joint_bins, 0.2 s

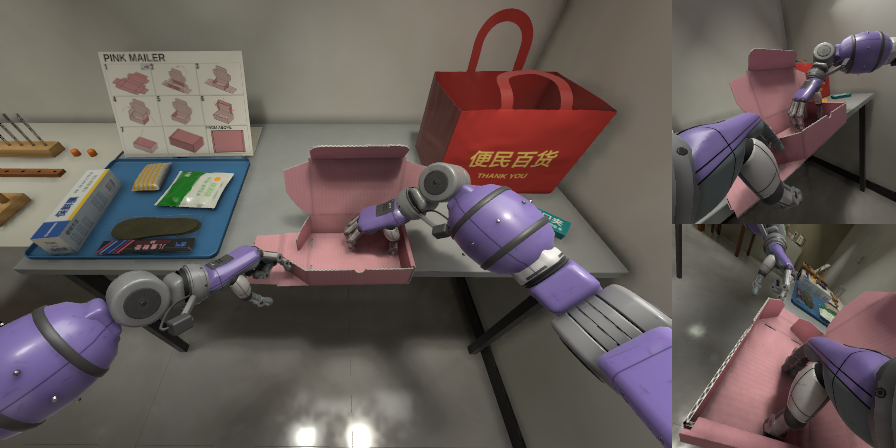R joints 71 29 -44 82 75 -73 -51, 533 -82 777, 1 1 -100, 15 99 1, 71, tips 16 3 124, 22 90 125, 4 88 125, -12 90 121. L joints 31 54 -29 116 77 -27 -5, 432 118 797, 5 -55 -83, -83 44 -34, 39, tips 15 -9 124, 15 -83 125, 6 -43 74, -10 -40 66. Torso joints 388. Base. Head 0 49. Camera 176 1 1265, 66 0 -75, 0 -100 0

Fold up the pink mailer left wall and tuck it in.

127 128 129 129 128 129 128 184 128 128 128 128 128 128 128 129 128 128 128 128 157 114 114 117 124 106 112 104 128 128 128 128 128 128 128 128 128 128 128 128 128 128 128 128 128 128
